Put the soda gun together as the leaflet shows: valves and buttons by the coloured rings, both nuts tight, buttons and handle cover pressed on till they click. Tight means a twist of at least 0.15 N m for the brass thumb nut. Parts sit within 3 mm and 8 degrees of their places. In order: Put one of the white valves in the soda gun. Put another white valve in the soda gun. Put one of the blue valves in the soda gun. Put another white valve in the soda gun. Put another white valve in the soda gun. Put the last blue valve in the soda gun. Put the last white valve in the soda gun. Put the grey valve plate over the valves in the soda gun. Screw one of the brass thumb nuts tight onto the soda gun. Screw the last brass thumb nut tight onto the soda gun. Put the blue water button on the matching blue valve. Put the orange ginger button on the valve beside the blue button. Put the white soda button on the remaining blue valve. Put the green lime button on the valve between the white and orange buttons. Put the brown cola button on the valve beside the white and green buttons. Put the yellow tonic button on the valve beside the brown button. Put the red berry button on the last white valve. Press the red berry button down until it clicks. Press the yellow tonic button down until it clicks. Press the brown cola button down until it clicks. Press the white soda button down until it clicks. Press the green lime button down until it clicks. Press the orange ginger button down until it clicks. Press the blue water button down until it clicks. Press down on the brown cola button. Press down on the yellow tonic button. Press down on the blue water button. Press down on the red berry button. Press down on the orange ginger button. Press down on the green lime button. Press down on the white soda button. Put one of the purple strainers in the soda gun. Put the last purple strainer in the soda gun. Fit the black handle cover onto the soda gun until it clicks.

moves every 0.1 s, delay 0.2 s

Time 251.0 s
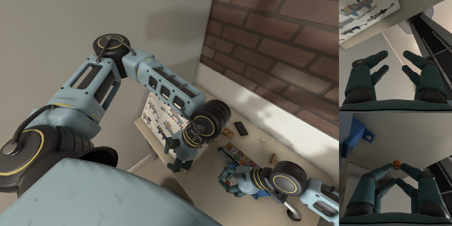C553 R557642269459591508481500402012t518489632i519517632m481507631r481494631e619568204 L503605282467594493523501403030t518523631i519477631m481477631r481523631e462545333

R537466535500511500500i500487495m500492496r500508496e502488507
R531478530500508500500t500507497
R524487523500505500500t500507498i500488496m500493497r500507497
R515493515500503500500t500505498i500492497m500496498r500504498
Rt500504499i500493498m500497499r500503499
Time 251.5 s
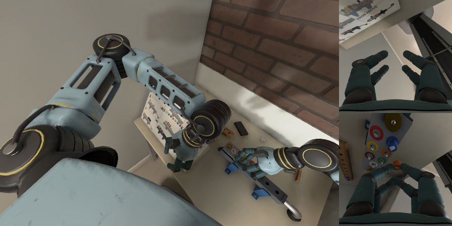C553 R572626282460591515465500406012t518489631i519517631m481507630r481495630e620561204 L503605282466594493523501403030t518523631i519477631m481477631r481523631e462544333

hold
R500499500
hold
hold
R500505501500500501500
R500509503500500502500
